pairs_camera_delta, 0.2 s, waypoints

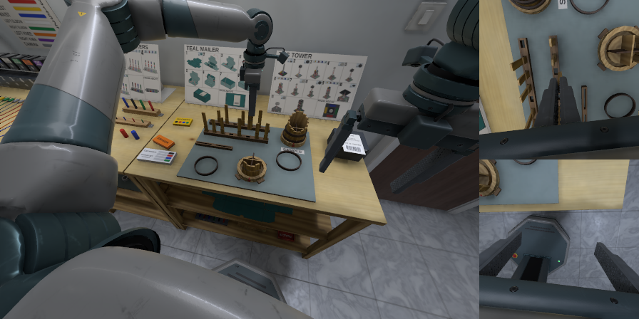R 250 33 334, 0 65 76, 93 28 -25, 128. L 48 -186 624, 1 65 76, -14 75 -64, 4. Base. Camera 520, 0 -65 -76

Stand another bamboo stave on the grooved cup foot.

R: position x=+0 y=+0 z=+0 rotation rx=+0.1 ry=+0.0 rz=+0.0 | L: position x=+15 y=+37 z=-67 rotation rx=-0.6 ry=-12.3 rz=-14.4 grip=-4 | base forward=+0 left=+0 turn_left=+0.0
